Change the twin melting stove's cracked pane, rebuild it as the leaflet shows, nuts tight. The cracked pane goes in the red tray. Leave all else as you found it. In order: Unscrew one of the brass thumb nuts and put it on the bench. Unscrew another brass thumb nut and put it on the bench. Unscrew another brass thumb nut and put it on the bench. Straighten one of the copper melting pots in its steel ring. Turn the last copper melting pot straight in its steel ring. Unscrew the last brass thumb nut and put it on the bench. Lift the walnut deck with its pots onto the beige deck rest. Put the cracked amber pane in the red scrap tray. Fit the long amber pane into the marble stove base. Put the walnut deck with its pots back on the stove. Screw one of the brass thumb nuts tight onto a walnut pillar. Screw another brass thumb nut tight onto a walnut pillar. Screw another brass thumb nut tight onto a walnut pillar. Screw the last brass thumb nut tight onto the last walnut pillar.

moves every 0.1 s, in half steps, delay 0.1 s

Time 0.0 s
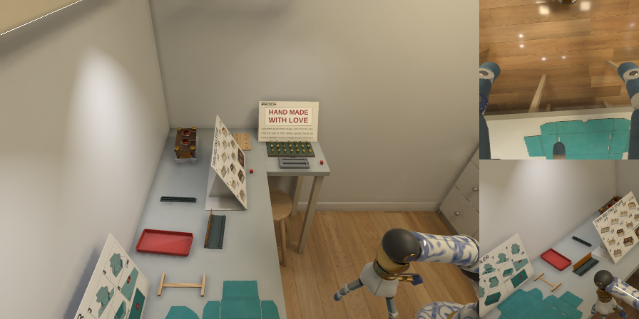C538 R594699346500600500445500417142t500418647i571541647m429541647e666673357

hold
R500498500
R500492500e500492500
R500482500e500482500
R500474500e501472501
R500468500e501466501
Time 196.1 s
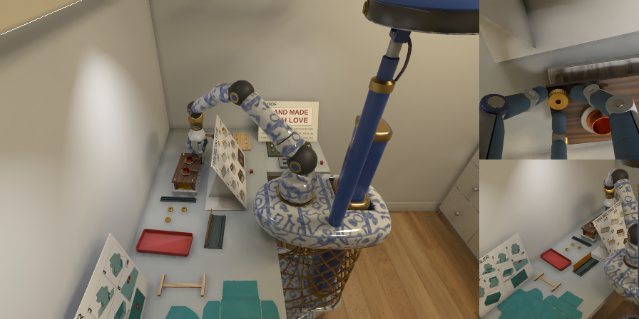C538 R452723545500600500426500432032t500476647i521512647m479512646e505619499

R501500501500608500500
R501500501499608499500
R500500500499608499500
R499500499500608500500
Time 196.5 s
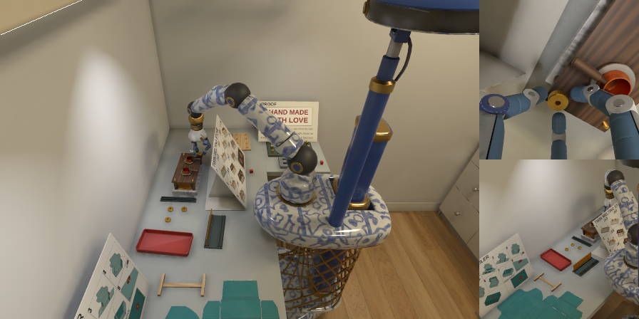C538 R452723545500600500400500509032t500476647i521512647m479512646e501620494

R500500500501608499500
R501500501501608499500
R500500500500608500500e479512473
R500500500500608500500
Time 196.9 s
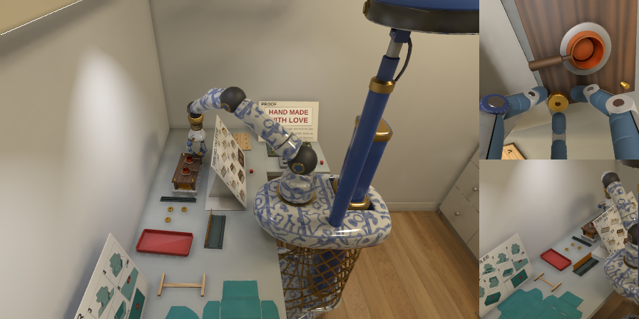C538 R452723545500600500439500580032t500476647i521512647m479512646e497622490

R500498500500608500500
R501500501500608500500
R500500500501608499500
R500500500501608499500
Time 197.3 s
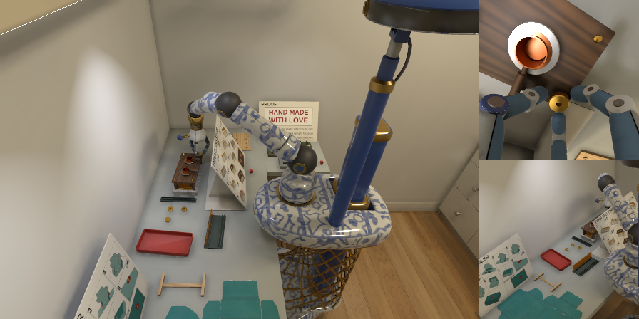C538 R452723545500600500518500598032t500476647i521512647m479512646e493625485

R501500499500608500500
R500500500500608500500
R501500501501608499500
R500500500501594499500
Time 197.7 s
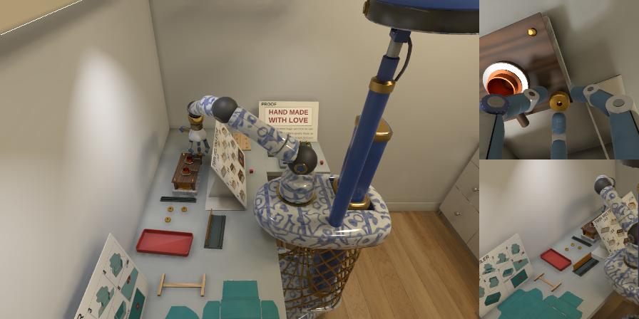C538 R452723545500600500585500553032t500476647i521512647m479512646e490628481

R500502500500574500500e490516485
R500502500500546500500t500505500i495497500m505498500
R500500500500518500500t500510500m509495500
R500500500500504500500t500505500i495497500m504498500
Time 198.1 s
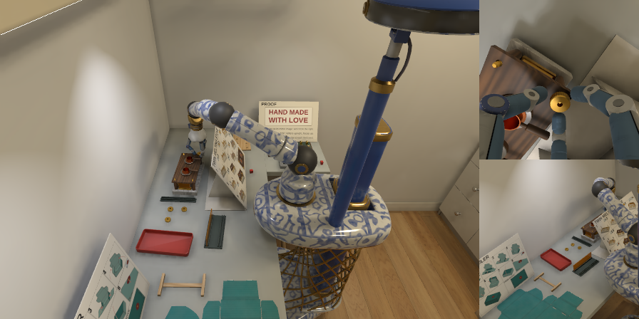C538 R452724545500600500600500499031t500476647i520512647m480512647e487631478

Rt500505500i495497500m505497500
Rt500502499i496498498m504498498
Rt500505498i492496496m508495496
Rt500506497i491495495m510494495
Rm509495495
R500500500500488500500m509495496
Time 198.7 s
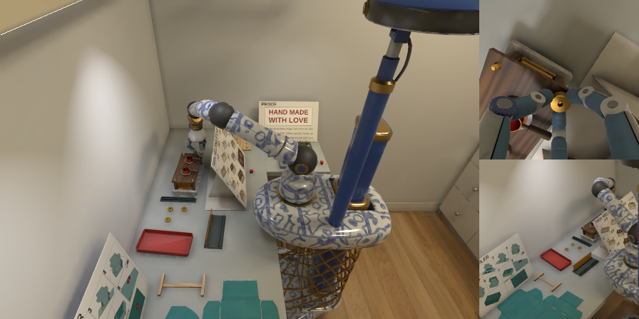C538 R452724545500600500600500497020t500483646i516509647m484509647e487631478

R500500500500466500500
R500500500500438500500i492495496
R500500500500412500500
R500500500500396500500t500506497m510496495
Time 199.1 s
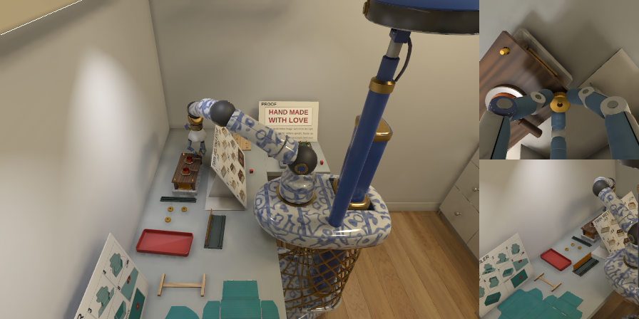C538 R452724545500600500595500531020t500483646i516510647m484508647e488630479

R500500500499392501500t500507496i491494495m512495494
R500498500499392501500t500508497i490493495m513495494e513484515
R500500500500392500500t500508497
R499500501500390500500
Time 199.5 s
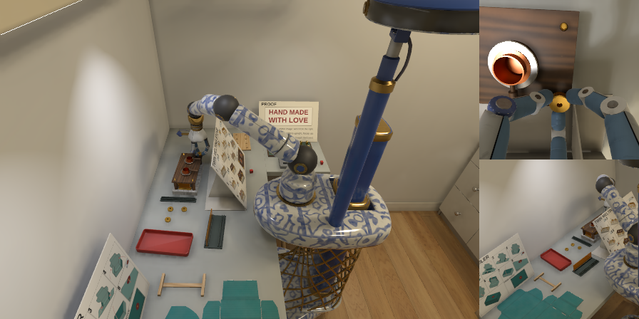C538 R452724545500600500541500591019t500483646i516509646m484508646e491626483

R499498501499390501500
R499498501499392501500
R499500501499392501500
R499500501500392500500
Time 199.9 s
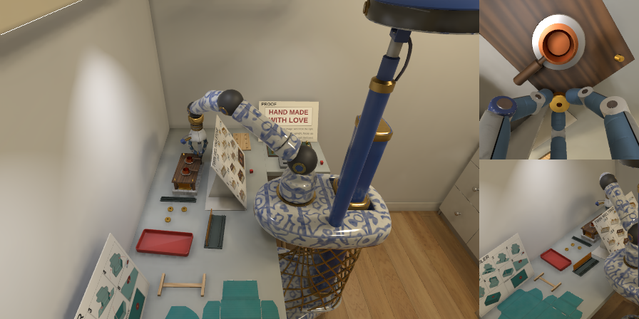C538 R452724545500600500460500592019t500483647i515509646m484508646e495623487

R497498500500392500500
R497500500499392501500
R497500500499392501500
R497500500500392500500e515496516
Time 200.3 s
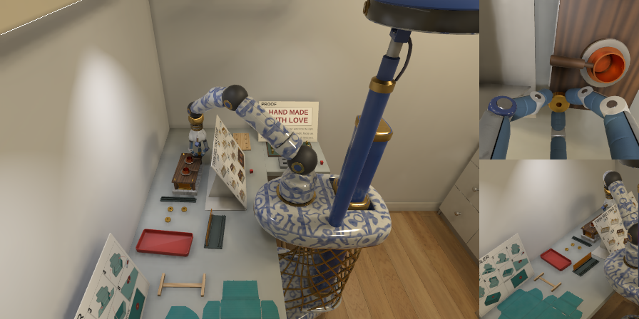C538 R452724545500600500405500533019t500483647i515508646m484508646e499621492

R497500500500392500500
R497500500499392501500
R497500500499392501500
R496500498499392501500
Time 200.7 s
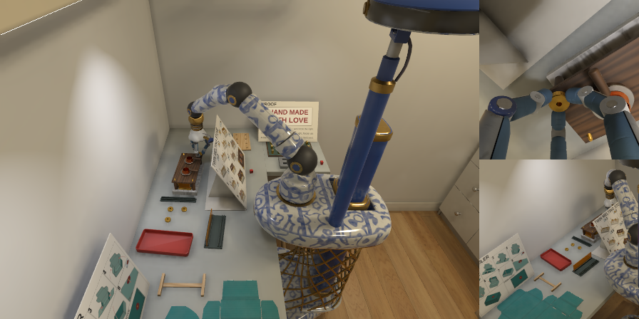C538 R452724545500600500412500452019t500482647i516508647m485508646e503620497

R497500497500390500500
R499500499500392500500t500509495i489496495m510496495
R499500499499392501500
R497500497499404501500
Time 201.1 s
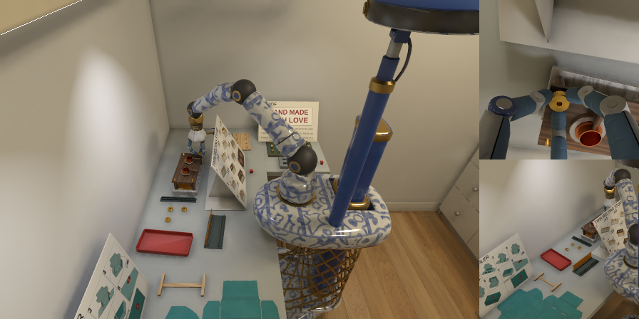C538 R452724545500600500476500403019t500483646i516508647m485508646e507619502

R497500497500426500500
R497500497500452500500
hold
R499500499499496501500
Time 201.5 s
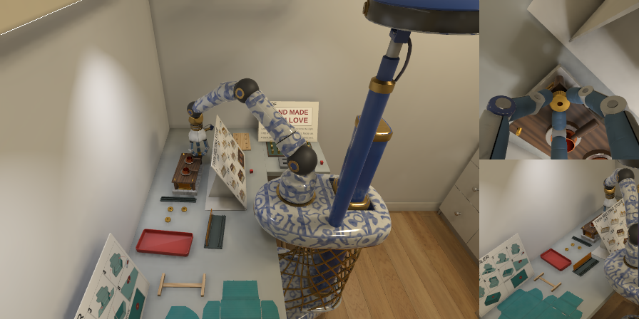C538 R452724545500600500524500403019t500483646i517509647m485509646e510620506

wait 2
Rt500504498i494497497m505497498
Rt500499500i499500500m501500500
Ri501500500m499500500
Rt500499500i501501500m498501500
Rt500498500i501501500
Rt500497500i502502500m497502500
Rt500496500i503503500m497502500
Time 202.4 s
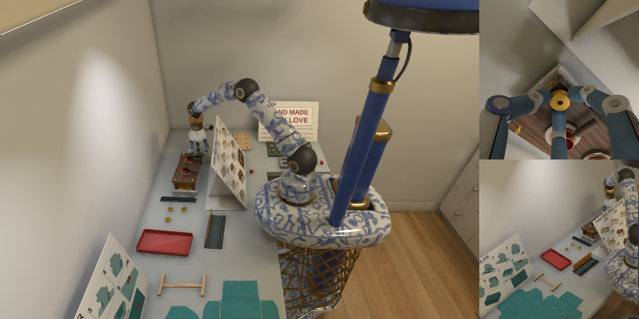C538 R452724545500600500525500403024t500481646i519509647m484509646e510620506

Rt500498500m497502500
Rt500498500i501501499m497502500
hold
R500498500500512500500
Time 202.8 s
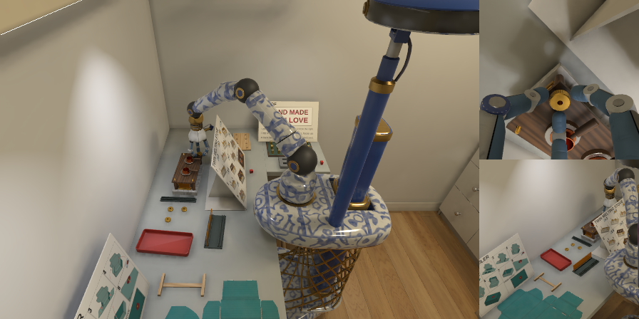C538 R452724545500600500525500403031t500477646i522512647m480511646e510620506

R500496500500534500500t500499500
R500496500501562499500i500501500
R500498500501588499500e479496473
R500500500500604500500
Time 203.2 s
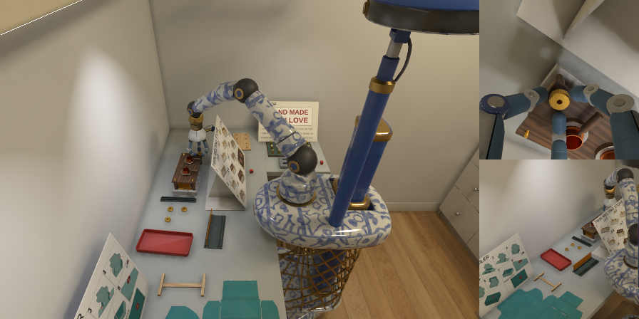C538 R452723545500600500499500400032t500476646i521512646m479512646e509619504

R500500500500608500500
R500500500500608500500
R499500499500608500500
R500500500500608500500
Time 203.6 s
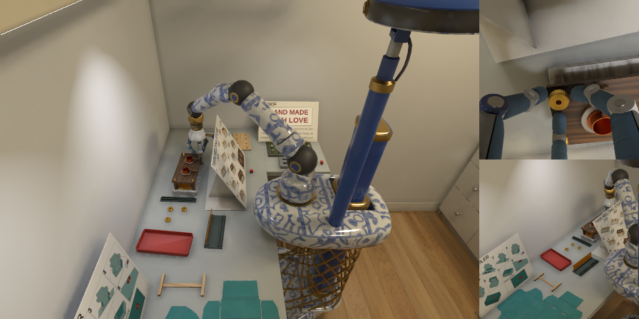C538 R452723545500600500427500432033t500476646i521512646m479512646e505619499

R500500500500608500500
R503500500499608499500
R501500499499608499500
R500500500500608500500
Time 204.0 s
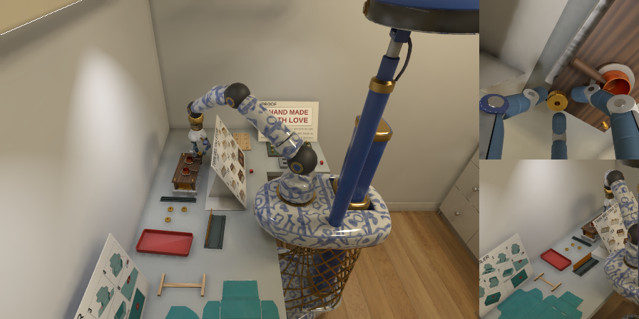C538 R452723545500600500400500508033t500476646i521513646m479512646e501620494

R500498500501608499500
R500498500501608499500
R500500500500608500500e479514473
R501500501500608500500
